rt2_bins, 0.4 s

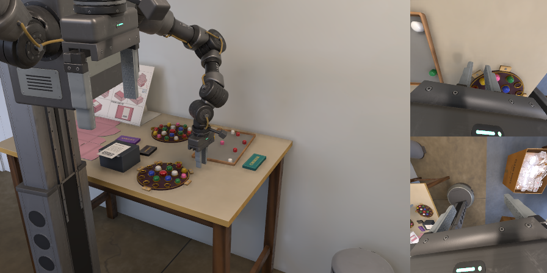R 413 -478 592, 0 0 -100, 0 -100 0, 110. L 283 338 54, 0 0 -100, -27 -96 0, 26. Base. Camera 687 -928 779, -27 87 -42, 96 30 0

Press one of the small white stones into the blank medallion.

0 128 128 128 128 128 128 0 170 188 125 128 128 128 194 128 128 128
